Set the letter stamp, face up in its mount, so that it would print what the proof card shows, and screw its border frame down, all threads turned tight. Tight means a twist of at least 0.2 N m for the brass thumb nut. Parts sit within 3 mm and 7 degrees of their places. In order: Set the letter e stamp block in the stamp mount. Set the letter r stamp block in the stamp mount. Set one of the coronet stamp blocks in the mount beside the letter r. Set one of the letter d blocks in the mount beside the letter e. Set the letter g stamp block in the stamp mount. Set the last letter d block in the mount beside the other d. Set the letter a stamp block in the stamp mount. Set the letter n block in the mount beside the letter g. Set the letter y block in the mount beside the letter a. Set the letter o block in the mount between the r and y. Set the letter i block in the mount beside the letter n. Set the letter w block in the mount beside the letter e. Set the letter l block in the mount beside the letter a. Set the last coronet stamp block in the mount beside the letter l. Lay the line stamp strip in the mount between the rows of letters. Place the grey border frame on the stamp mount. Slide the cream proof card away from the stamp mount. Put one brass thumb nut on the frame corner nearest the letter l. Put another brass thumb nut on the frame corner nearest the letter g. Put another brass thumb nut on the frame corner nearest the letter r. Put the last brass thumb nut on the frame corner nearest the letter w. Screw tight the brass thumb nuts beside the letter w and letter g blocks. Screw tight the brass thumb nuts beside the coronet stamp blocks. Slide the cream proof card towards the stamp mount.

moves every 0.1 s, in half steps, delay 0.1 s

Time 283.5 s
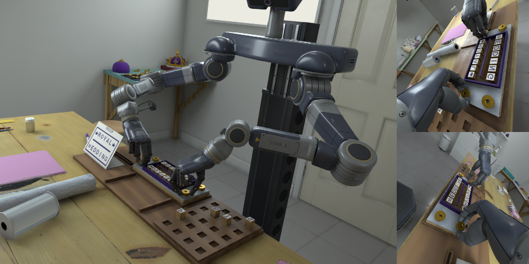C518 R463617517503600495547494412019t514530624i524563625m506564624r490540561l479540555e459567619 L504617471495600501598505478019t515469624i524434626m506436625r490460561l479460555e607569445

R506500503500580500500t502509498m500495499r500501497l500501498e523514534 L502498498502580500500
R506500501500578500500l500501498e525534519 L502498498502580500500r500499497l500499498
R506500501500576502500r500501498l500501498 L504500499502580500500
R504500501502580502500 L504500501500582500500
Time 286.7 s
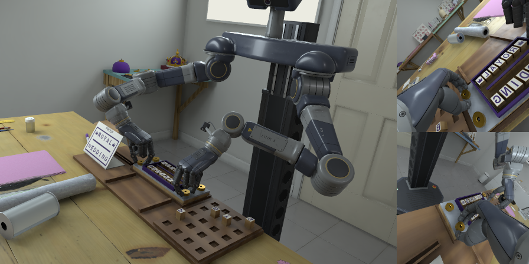C518 R463617517506600499596493474021t515528625i524564625m506564626r490540566l478539559e453564595 L504617471494600497588506547025t515475625i524436626m507436626r490460566l479461559e602585453

R503500505500566502500t501510497i499497499m500496498r500500497l501500497 L504502501500568498500t501487497i499505498m500504498r500500497l500500497
R503500505500574500500t502511497i499496499 L504502501500576500500l501500497
R502500502500578500500t502511497m500494498r500500497e522512575 L504500501500578500500t500491498i499507498m500505498r500500497
R502500500500578500500t503511497i500496499m500493497r500500497l501500498 L502500500502578500500i499508498r500500497l501499498
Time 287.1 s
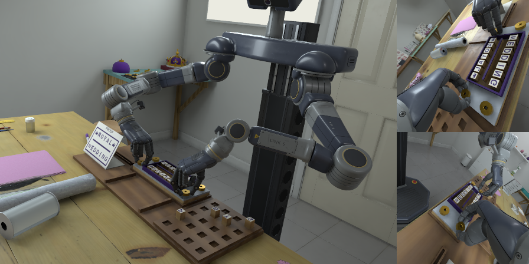C518 R463617517504600496573494432019t513530624i523564625m506564625r491540563l479539557e457567611 L504617471495600499600505499019t517469624i524435626m506436625r490460563l479461556e608572447

R504498501500578500500l500500498e520494562 L502500500502580500500l500500498
R504498503500578502500t504508498i499497499m500494498r500500497l500500498 L502498500502580500500r500500497l500500498e467496492
R504500503500578502500t504510498i499496499r500500497l500500498e518500540 L502498500502580500500t499492498l500500498
R504500503498572500500t502505499i499498500m500496499r500500499l500500499e524528524 L502498500502574500500t499496499i499504499m500503499r500500499l500500499
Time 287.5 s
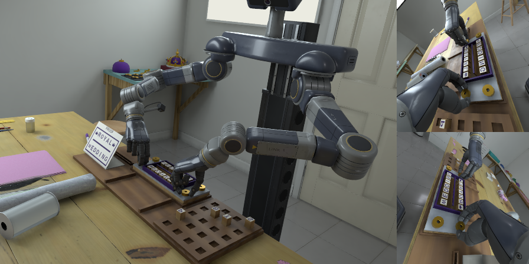C518 R463617517501600495523495403018t513530624i524564625m507564625r491540560l479539554e460566623 L504617471496600503583505444019t516469624i524435626m506436625r491460560l479461554e601569444

R504498501498560500500t501500500i500499500m500499500r500500502l500500501 L504498503502560500500t499500500i500501500m500499500r500500501l500500501
R504498501500540500500t501499500i500501500m500501500r500500502 L506498503500542500500t500502500i500499500m500498500
R504498501500518500500t501497500i500502500m500503500 Lt500503500i500497500m500497500
Ri500503500m500502499 Lr500500501
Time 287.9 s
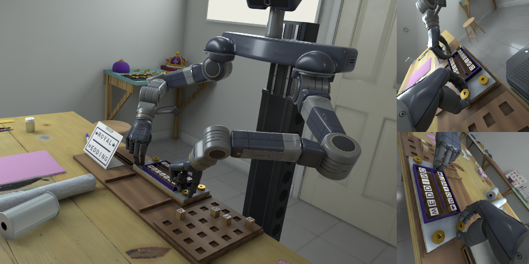C518 R463617517499600494485494401022t513528624i524565625m507566626r491540561l479539555e464571624 L504617471497600505555506417022t516471624i524434626m506434625r491460560l479461554e594568444

L502500502
Rt501499500i500501500m500501500r500500501l501500501 Lm500499500
Rr500500502l500500502
R502500502500496500500t502499500i500501500l500500503 L502500502500498500500
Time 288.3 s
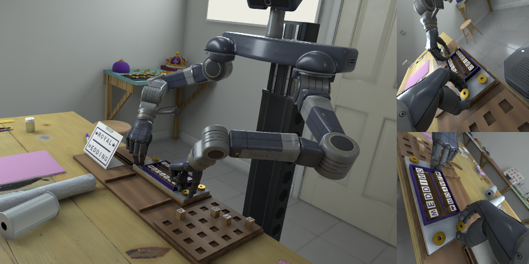C518 R463617517499600494485494401026t513527624i524567625m507568625r491540562l479539556e464571624 L504617471497600505555506417025t516473624i524432626m506433625r491460561l479461555e594568444

R502500502502480500500m499501500r499500502 L502500502500482500500
R502500502502464500500r499500502l500500502 L502500502500464500500e532502501
R500500502500456500500 L502500502500454500500m501499500
R500498502498458500500t500503500i500496500m500495500r500501502l500500501 L502500502500456500500t499497501i500506500m500503501r499500505l500500505
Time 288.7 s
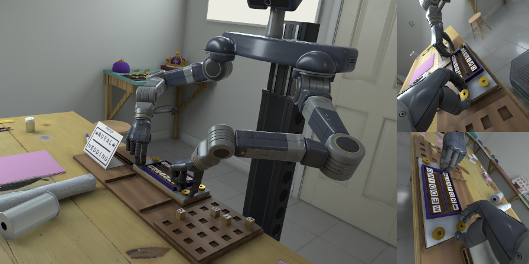C518 R463617517500600494511494401027t515526624i524568625m506568625r490540565l478539559e461567624 L504617471496600504575506435026t516473624i524432626m507433625r491460561l479461555e600569444

R500498500498474500500t500509500i500490500 L500500502500474502500m500509501
R500500500500490500500i500495500m500495500 Lt499496500i500507499m499504500l500500504
Rt500499500i500497500m500500499r500500501 L502500500t500498499i500502499m500501499
Rt501505498i499497499m500495498r500500499 Lt501489497i499504499m500503498r500499499l500500499
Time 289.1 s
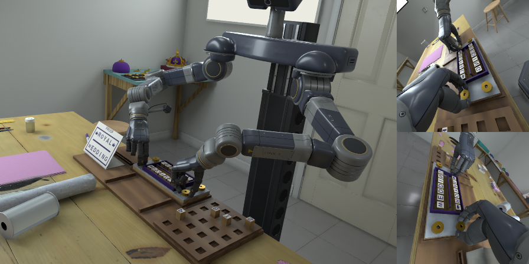C518 R463617517501600494519494402021t515529625i525564626m506566626r490540566l478539559e461566622 L504617471495600504580506440021t515472625i524436625m506435626r490460566l478461560e602569445

Rt501513496i498493498m500492497r500500497l501500498 Lt501483495i499507498m500507497r500500497l501500497
Rt502519494i498490497m500489496 Lt501485496
Rr500500497l501501497 Li499508498m499508497r500500497l501499497
Rt502519494i498490497m499489496r500500497 Lr500500497
Rl500500498 Ll500500498
